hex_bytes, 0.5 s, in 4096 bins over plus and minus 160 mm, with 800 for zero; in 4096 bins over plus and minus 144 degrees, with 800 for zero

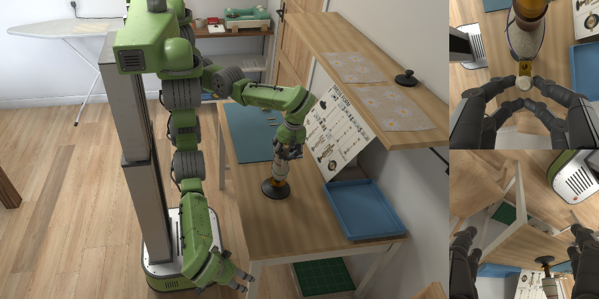R 21 928 482, 30 86 42, -75 -6 66, 126, tips 18 -74 147, 18 74 147, -18 74 147, -18 -74 147. L 224 747 816, 3 98 18, 100 -2 -5, 19, tips 19 18 146, 18 -18 147, -18 -6 146, -18 6 146. Base. Camera 1049, 0 67 75, 100 -1 0

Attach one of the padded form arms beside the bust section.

7FB8018018008008000008008008008008008008008008008008008007ED82086D80E7E6803F71800800800800800800800800800800800800800800800
